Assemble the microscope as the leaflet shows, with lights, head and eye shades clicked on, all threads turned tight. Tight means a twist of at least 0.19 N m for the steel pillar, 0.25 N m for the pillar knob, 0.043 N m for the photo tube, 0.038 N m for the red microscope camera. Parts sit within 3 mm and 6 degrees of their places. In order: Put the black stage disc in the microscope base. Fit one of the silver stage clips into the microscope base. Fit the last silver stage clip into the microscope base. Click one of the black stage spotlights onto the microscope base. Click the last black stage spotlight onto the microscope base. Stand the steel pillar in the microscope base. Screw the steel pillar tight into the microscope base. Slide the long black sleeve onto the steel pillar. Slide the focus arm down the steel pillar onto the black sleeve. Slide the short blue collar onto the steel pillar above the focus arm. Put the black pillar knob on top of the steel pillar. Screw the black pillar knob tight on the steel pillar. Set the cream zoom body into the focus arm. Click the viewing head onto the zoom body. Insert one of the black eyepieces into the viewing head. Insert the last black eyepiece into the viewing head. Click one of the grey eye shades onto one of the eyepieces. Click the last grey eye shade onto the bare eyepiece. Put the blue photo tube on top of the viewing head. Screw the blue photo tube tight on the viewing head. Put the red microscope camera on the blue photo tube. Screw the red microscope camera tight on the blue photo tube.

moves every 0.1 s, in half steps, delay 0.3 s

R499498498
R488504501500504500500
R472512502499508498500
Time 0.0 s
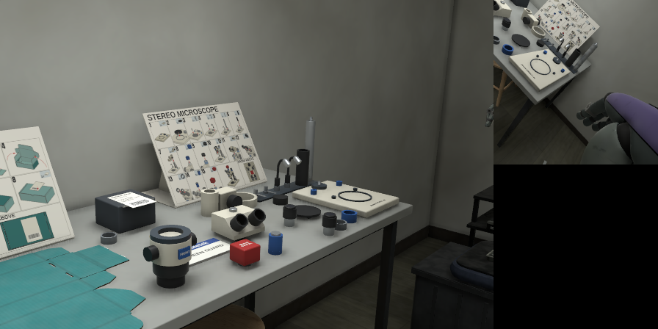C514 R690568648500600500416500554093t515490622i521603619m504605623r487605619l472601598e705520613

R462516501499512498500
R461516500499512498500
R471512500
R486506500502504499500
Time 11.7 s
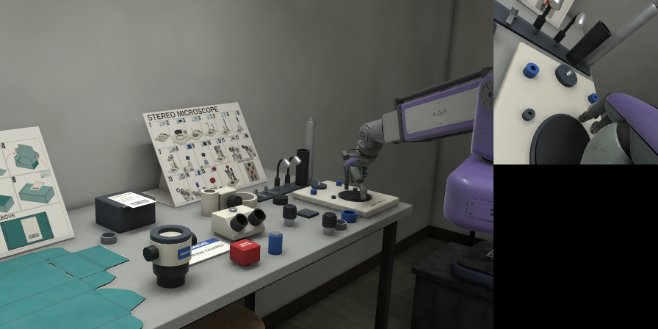C514 R583624658513599501471502596057t515494622i516602619m507533570r492528565l483531556e595566609

Rt500499500m500503509r500502508l500501507
Ri500501500m499502506r500501503
Rm499502505r499501503l500501502
Rm500501503r499501503l500501505
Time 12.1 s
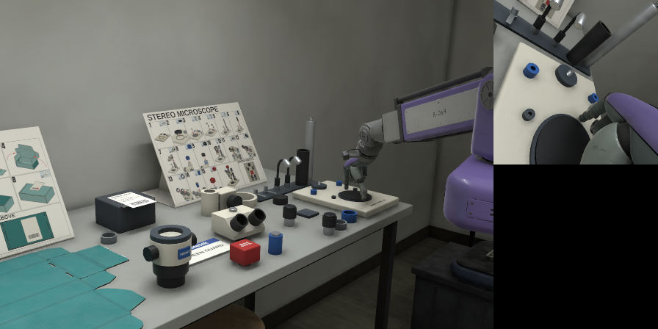C514 R583624658513599501471502596062t515491622i516602619m507534581r492529571l482531564e595566609

Rl500501502
R500492500r500501502l500500502
R500476500l500500502
R492468498500496500500t500503500i500497501
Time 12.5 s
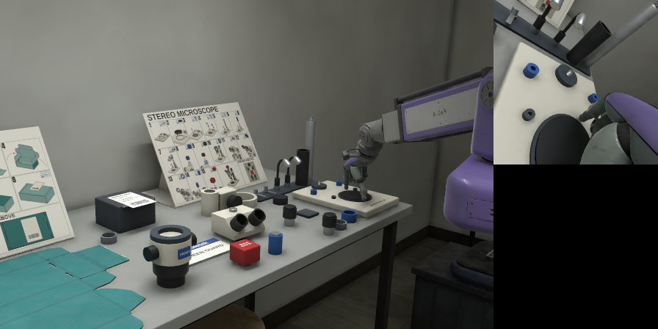C514 R583624658513599501471502596064t515490622i516603619m506536586r491531577l482532568e595566609

R475470495499488503500t500507500i499494502l500500502
R449472493496478505500t500510500i499491503
R425470493492468506500t500510500i500490503
R403466496490462507500t500510500i500490502
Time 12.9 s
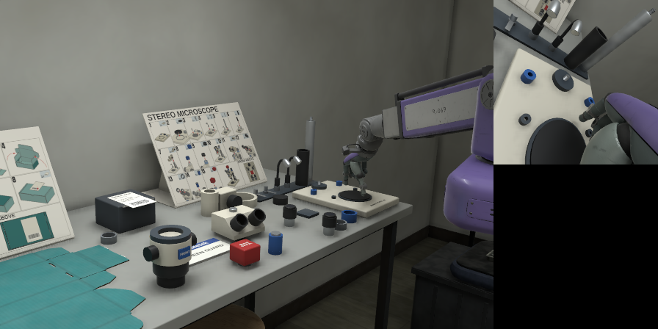C514 R581620658513599502469502595061t515492622i516602619m506536587r491532578l482532570e595563609

R388458499492462506500t500511500i500490502
R380456504492466506500t500510500i500490501
R376458514493472505500t500508500i500489501
R375466527495478503500t500506500i500489500
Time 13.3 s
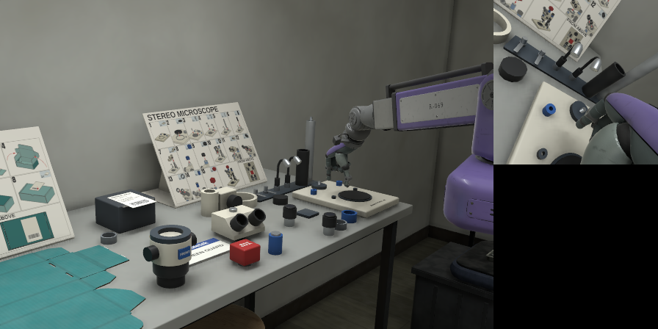C514 R565614657509600499449505586042t515505622i515589622m506536587r491532578l482532570e589557611

R377480540495484503500t500505500i500490500
R383494553495486503500t500505500
R396512561498488504500t500507500i500494500
R412524560498488504500t500507500
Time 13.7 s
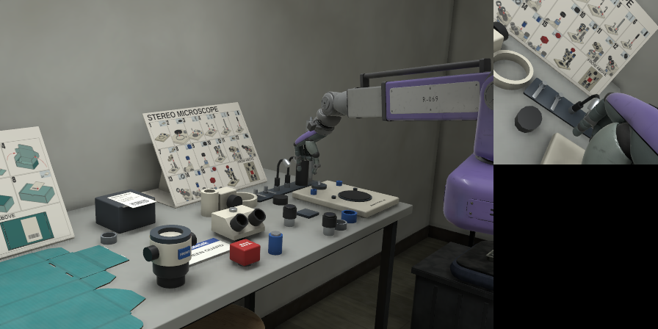C514 R541607660508600497435508575025t515515622i515575623m507536587r491532578l482532570e572551620

R428532554498490504500t500508500i500498500
R447536543499494503500t500501499i500495499r500499499l501500500
R468540531501496502500t500501500i499500500
R482538517t500501500i500501500
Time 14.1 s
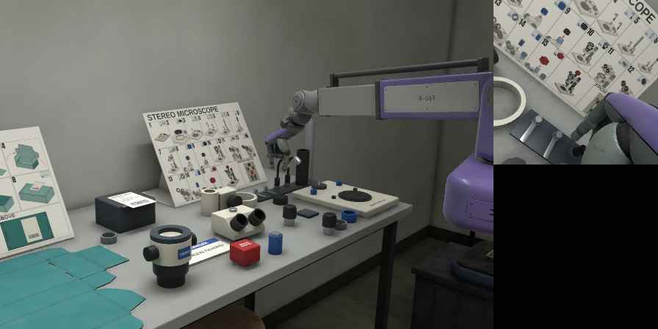C514 R521610671507600494428509569014t515523622i515568623m507536587r491532578l482532570e554552635

R495530506t501506499i501497500m500500499r500500499
R500520500t501510497i501490498m500498496r500499496l501500497
Rt500501500i500502500m500500501r500501500l500501501
Rm500501502r500500501
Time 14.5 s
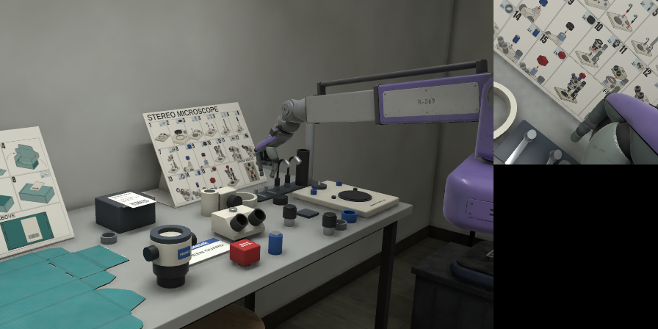C514 R514617677507600494426509567011t515525622i515567623m507536587r491531578l482532570e547559643

R502498499
hold
Rt500499500
hold
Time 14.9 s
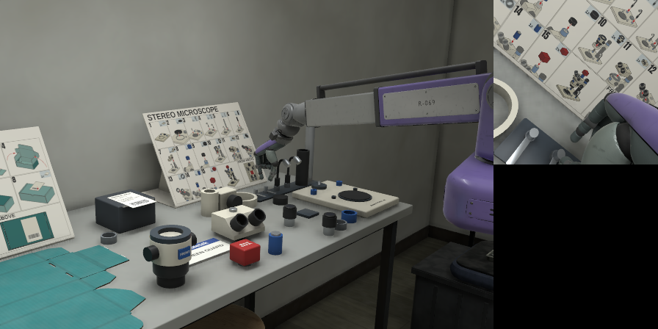C514 R515619677507600495426508567008t515529622i515567623m507536587r491532578l482532570e547562643

hold
R503496498
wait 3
R502514499
R502530499
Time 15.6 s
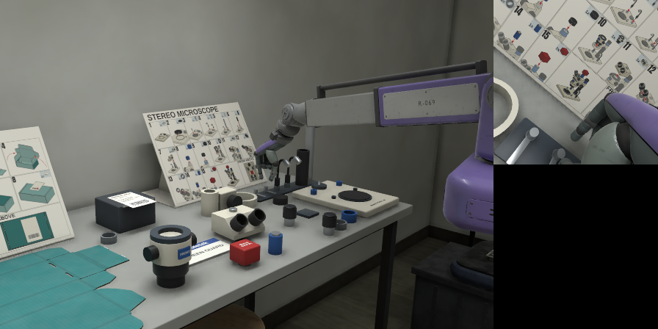C514 R515619677507600495427508567010t515527622i515568623m507537587r491531579l482533570e547562643

R503536501
R503530501t500501500i500501500
R502518499t500505500i500498500
R502508499
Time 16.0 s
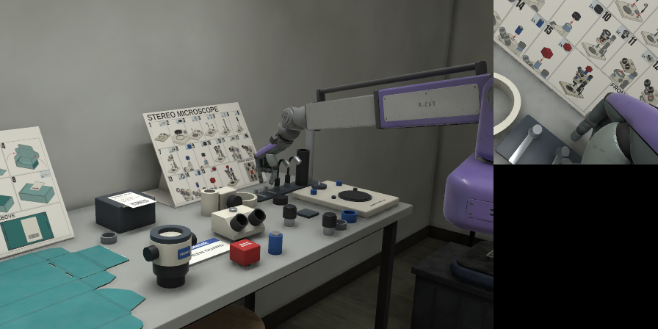C514 R515623677507600495426509567010t515527622i515568623m507537587r491531579l482533570e547564643

Rt500504500
Rt500504500i500497500
hold
Rt500504500i500497499
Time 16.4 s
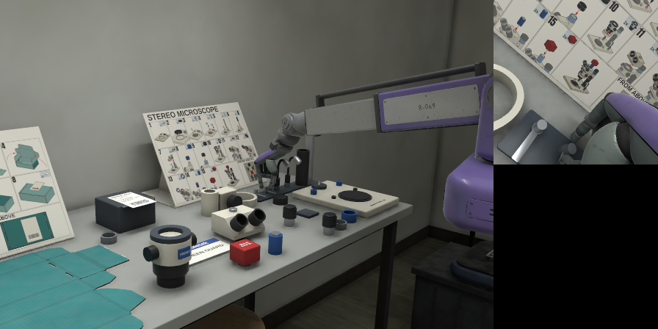C514 R515627677507600495426509567005t515532622i515567623m507537587r491531579l482533570e547568643

Rt500503500i501496499
Rt500503500i500499500
Rt500499500i500504501
Rt500505498i500501500m500499499r500500498l501500500
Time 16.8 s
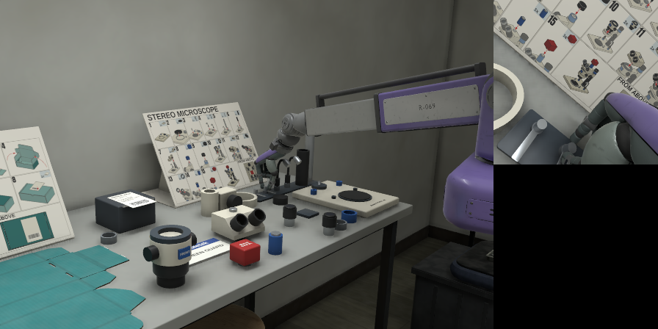C514 R515627677507600495426508567000t515536622i516563622m507537587r491531579l482533570e548568643

Rt501513495i501491498m500498496r500499496l501499497
Rt502518493i502485496m500498496r500499496l502499496
Rt502515495m500498496r500499496l502499496
Rm500498496r500499496l502499496
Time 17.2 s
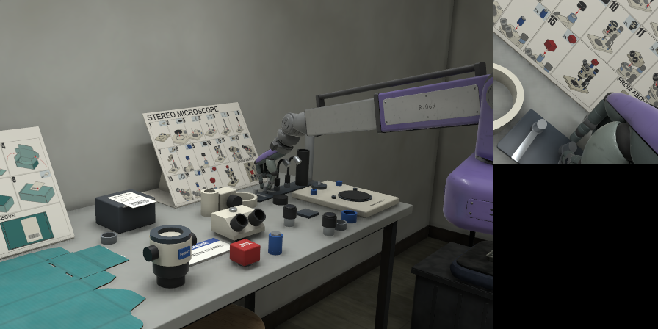C514 R515627677507600495427508567000t515538621i516564622m507536587r491531578l482532570e548568643

Rm500498496r500499496l501499496
Rt501514494m500498496r500499496l501499496
Rm500499496r500499496l501499496
R500486500m500499496r500499496
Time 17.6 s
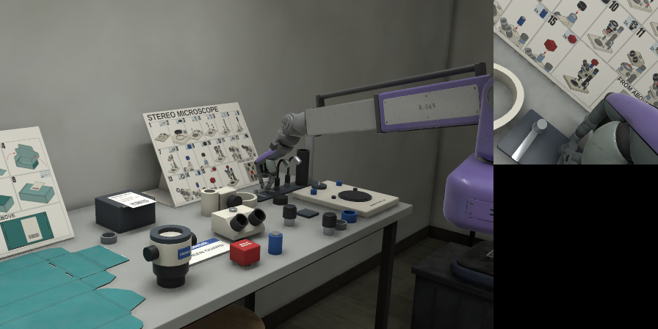C514 R515627677507600495427508567000t516540621i516563622m506535583r492530573l483531564e548568643

R500466500m500499496r500499496l500500498
R502436499m500499496r500499496
R505410497500502500500m500499496r500500496l500501499
R509392496500504500500m501499496l500501499
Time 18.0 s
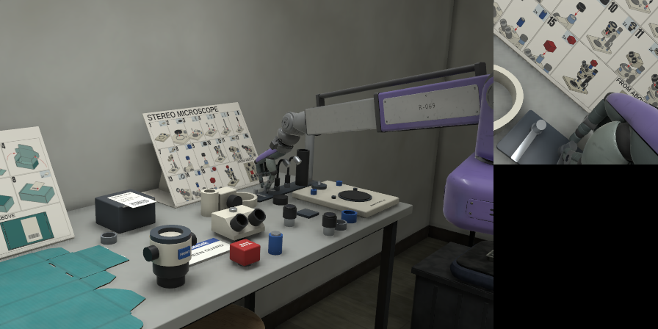C514 R515625677507600495427508567000t516540621i516563622m506534579r492529569l484530560e548568643

R515386494500504500500m501499496r500500497l500501499
R527400494500508500500m500499496r500500497
R538422491500510500500
R551454490498516501500m500500497r500501498
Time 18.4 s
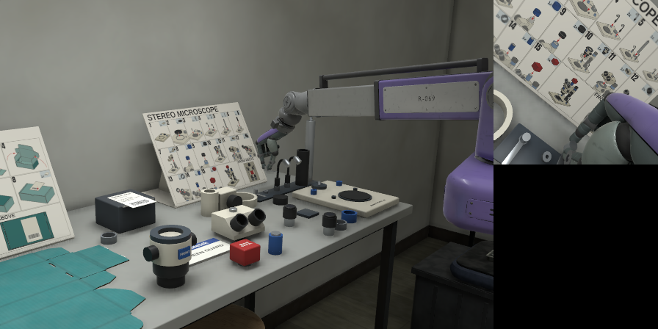C514 R516608677506600495428508569000t516540621i516563622m507533575r492528566l483530557e548554642

R564482488501520502500
R586514488501526502500
R606540488501532502500
R622552494501538502500
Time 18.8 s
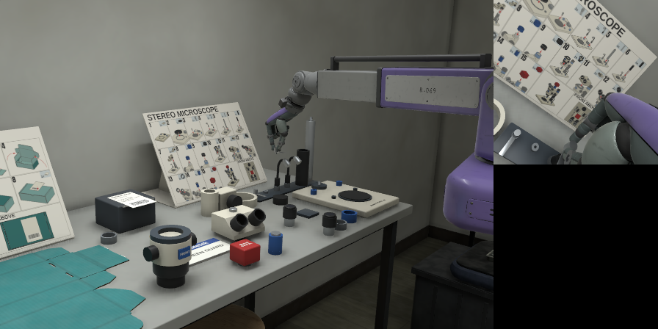C514 R524594675505600494434508575000t516540621i516563622m507532571r492529564l483531556e554540639

R631552500503540501500
R634548505503540501500
R635544507503538501500
R632540505503536501500
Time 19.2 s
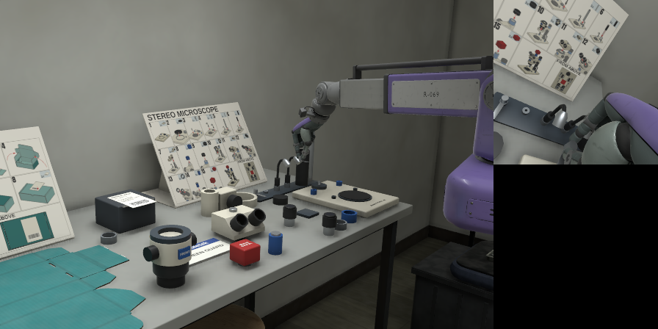C514 R545602674502600494453506588000t516540621i516563622m507532570r492529564l483531556e569546632

R622536502504534499500
R604532500504530499500
R587528499502524499500
R559526498502516499500
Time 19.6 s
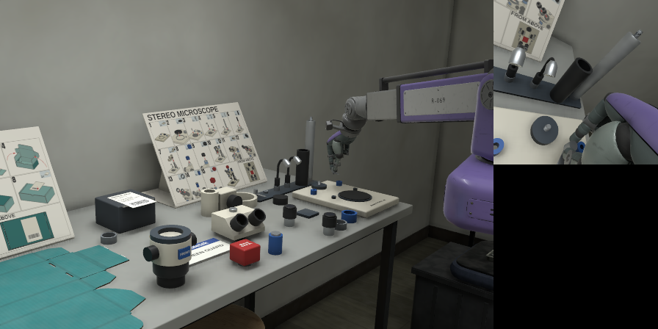C514 R572611675499600496477504597000t516540621i516563622m507532570r492529564l483531556e588554628

R530526499
R509522499
R500512500
hold
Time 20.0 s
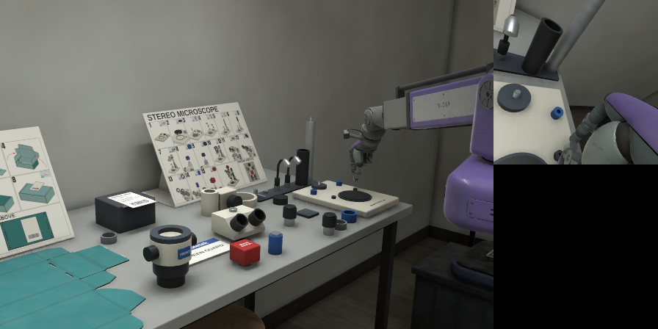C514 R587617675499600498491502600000t516540621i516563622m507532570r492529564l483531556e599559625

hold
hold
R499500498502500499500
R499502498503500498500
R501504497506500498500
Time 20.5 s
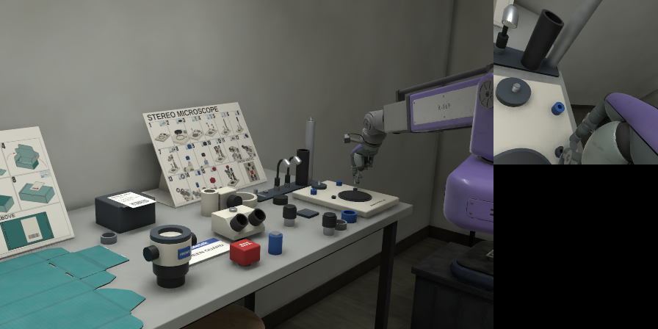C514 R587619675499600498491502600000t516540621i516563622m507532570r492529564l483531556e600562625

R501502497506500498500
R501502497506498498500
R500502500506498498500
R502504499506498498500
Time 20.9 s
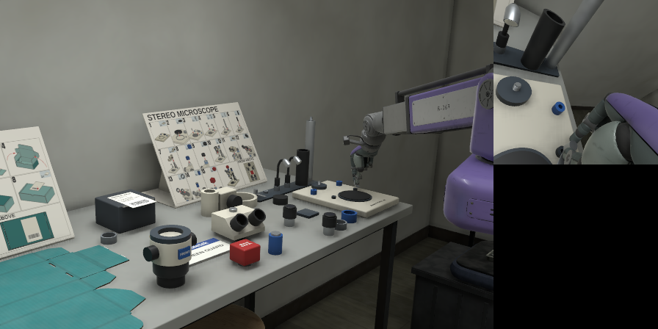C514 R587620675500600501491500600000t516540621i516563622m507532570r492529564l483531556e599563624

hold
R501502497503500501500
hold
hold
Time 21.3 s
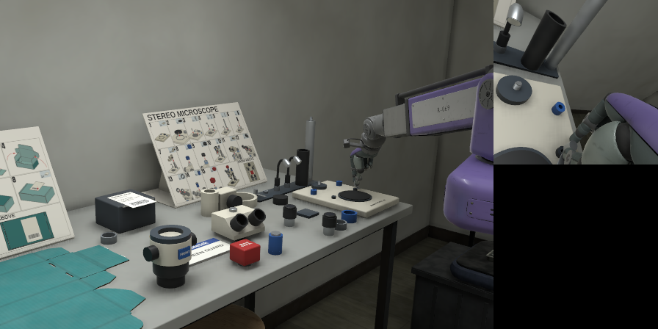C514 R587621675501600505490496599000t516540621i516563622m507532570r492529564l483531556e599564622

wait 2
R500502500
R500504500
R500506500
R500506500
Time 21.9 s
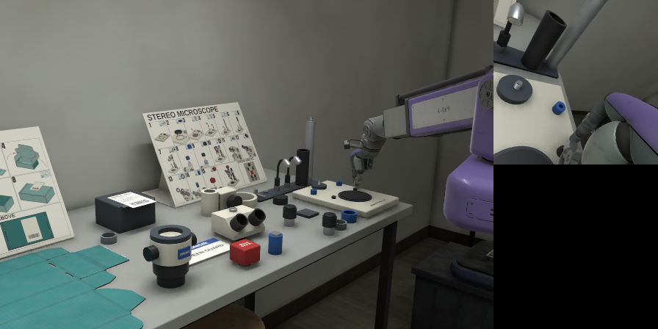C514 R587621675501600505490495599000t516540621i516563622m507532570r492529564l483531556e599565621

R502508499
R502506499
R502504499t500514494
hold
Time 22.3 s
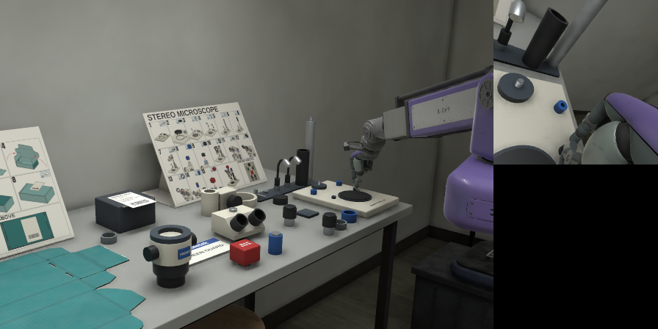C514 R587622675501600505490495599000t516540621i516563622m507532570r492529564l483531556e599566622

hold
R500500500t500507497i501493498
Rt501500500i500499500r500500501
Rt500499500i500501500r500500501
Rr500500499
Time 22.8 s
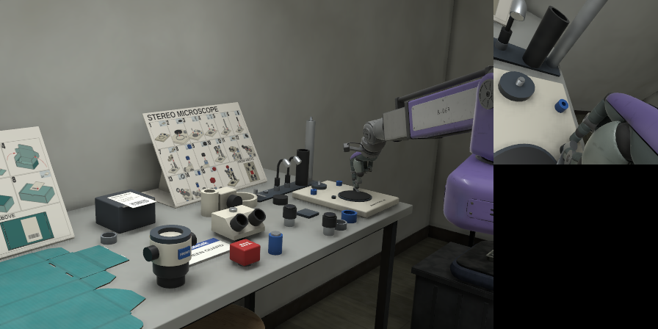C514 R587623675501600505490495599000t515540621i516563622m507532570r492529564l483531556e599567622

Rt500499500i500501500r500500499
Ri500501500
Rt500495500i500505500m500500501r500500501
Rt500487500i500509500m500500503r499500503l500500502
Rt499484500i499508501m499502511r499501509l500500509
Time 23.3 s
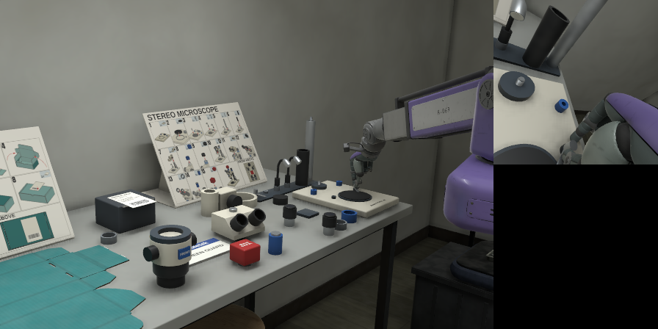C514 R587623675501600505490495599000t516538621i516565622m507532570r493529565l483531557e599567622

Rt499485500m499501507l500500506
Rt500489500m500500507l500501508
Rt500493501i500499500m500501506r500501503l500501506
Ri500498500m500501505r500501503l500501506
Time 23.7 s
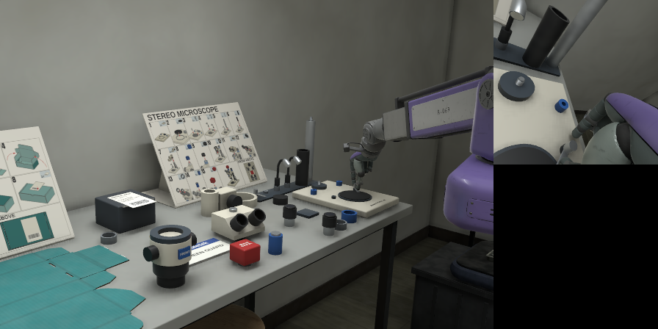C514 R587623675501600505490495599013t515526621i515574623m507533577r492529571l483531562e599567622

Rt500498501i500497500r500501503l500501502
Rt500500501m500501502l500501502
Rt500501501i500498500m500501502l500501502
Rt500502500m500501502
Rt500503500m500502502
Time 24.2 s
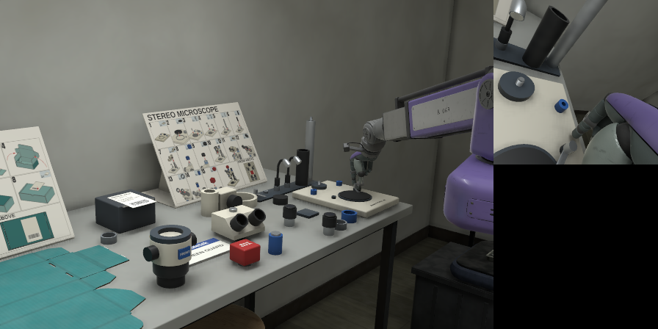C514 R587623675501600505490495599019t515519622i515572623m507534584r492531578l482532569e599567622

Rt500504500
Rt500504500
Rt500504500
Rt500504500
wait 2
Rt500503500
R500498500t500502499
R500484500
R497472499t500503500i500497500
R481472494500496500500t500501500
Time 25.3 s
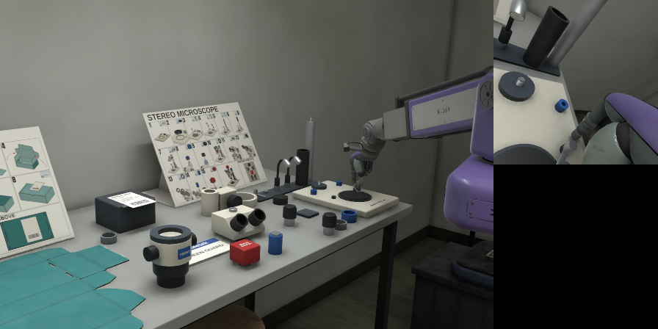C514 R587623675501600505490495599014t515524622i515571623m507537587r492531578l482532570e599567622

R458480488497490499500
R432484481494484499500
R408482475494480499500
R390478471494476499500
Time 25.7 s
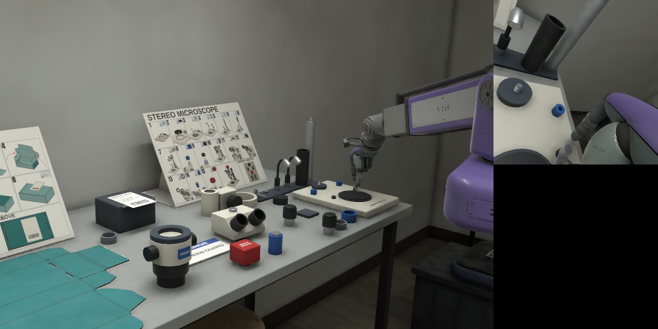C514 R586619674501600505489495599010t515527622i515569623m507537587r492531578l482532570e598563621

R379476468493474500500
R373474470493476500500
R373474473493476500500
R371478477493478500500
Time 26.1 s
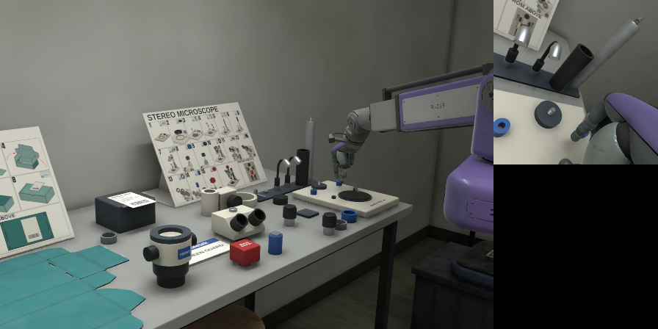C514 R569616670502600502477499597010t515527622i515568623m507537587r492531578l482532570e587560620

R369482482493478500500
R370494494493480500500
R375506505496482501500
R388516516496484501500
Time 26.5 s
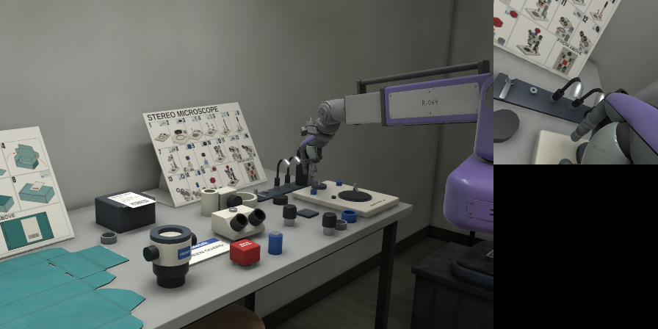C514 R544611664503600497461504592010t515527622i515568623m507537587r492531578l482532570e568555620

R403522520496486501500
R424524520497490499500
R444526517498492501500
R471526510
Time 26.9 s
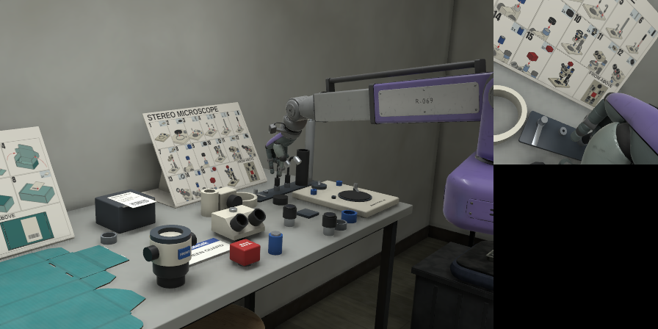C514 R519612664505600494450508586010t515527622i515568623m507537587r492531578l482532570e548555625

R491524504
R500514500
R502504499
hold
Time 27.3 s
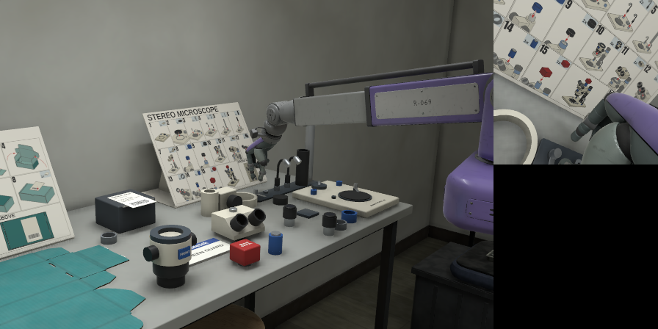C514 R506617668506600492445509583010t515527622i515568623m507537587r492531578l482532570e537560631

hold
hold
R503512501500502500500
R503528501500504500500
R503536501
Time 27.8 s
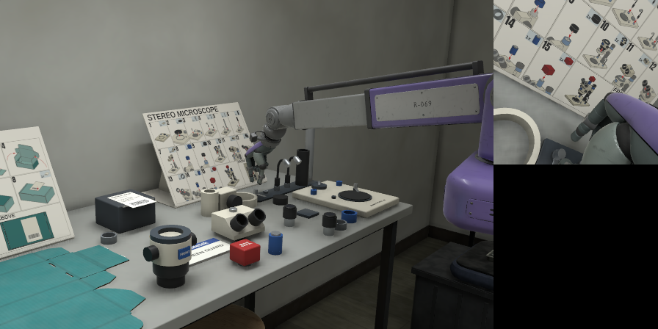C514 R506619668505600493445509583010t515527622i515568623m507537587r492531578l482532570e537562631

R502530499t500501500i500497499
R502518499t500504500i501494499
R502506499i500496499
Rt500504500i500501500
